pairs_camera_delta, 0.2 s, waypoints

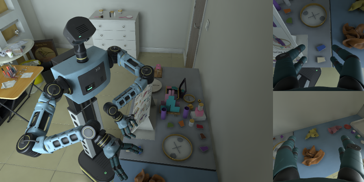R -23 305 788, 74 67 7, -47 60 -65, 112, tips 19 -66 131, 19 66 131, -19 66 131, -19 -66 131. L -23 247 1157, 56 67 49, -15 67 -73, 67, tips 19 41 131, 19 -42 131, -19 -41 131, -19 42 131. Base. Camera 1926, -3 -75 -66

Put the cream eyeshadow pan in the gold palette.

R: position x=+0 y=+0 z=+0 thumb thumb_x=+0 thumb_y=+0 thumb_z=+0 index index_x=+0 index_y=+0 index_z=+0 middle middle_x=+0 middle_y=+0 middle_z=+0 ring ring_x=+0 ring_y=+0 ring_z=+0 | L: position x=-10 y=+51 z=+39 rotation rx=-0.5 ry=-5.3 rz=-2.3 grip=-1 thumb thumb_x=+0 thumb_y=+0 thumb_z=+0 index index_x=+0 index_y=+0 index_z=+1 middle middle_x=+0 middle_y=+0 middle_z=+0 ring ring_x=+0 ring_y=+0 ring_z=+0 | base forward=+0 left=+0 turn_left=+0.0
